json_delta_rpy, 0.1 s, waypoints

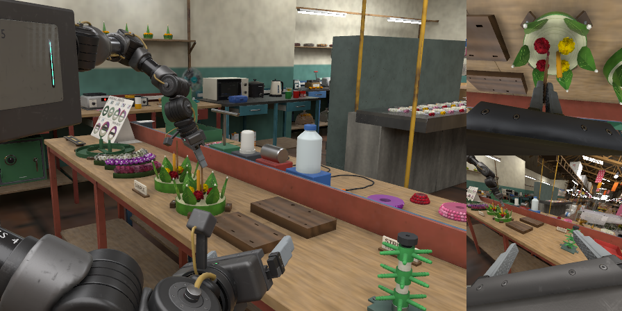R 642 -183 1123, 11 99 -7, 93 -8 35, 110. L 281 635 1031, 32 24 -92, -62 79 -1, 7. Camera 771 -731 1397, -26 94 -23, 96 27 1

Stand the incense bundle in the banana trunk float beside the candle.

{"right": {"position": {"x": 0.0, "y": 0.0, "z": -0.5}, "rotation": {"roll": 0.0, "pitch": 0.0, "yaw": -0.5}}, "left": {"position": {"x": 0.0, "y": 0.3, "z": -0.1}, "rotation": {"roll": 0.1, "pitch": 0.8, "yaw": 0.0}, "grip": 0.20}}
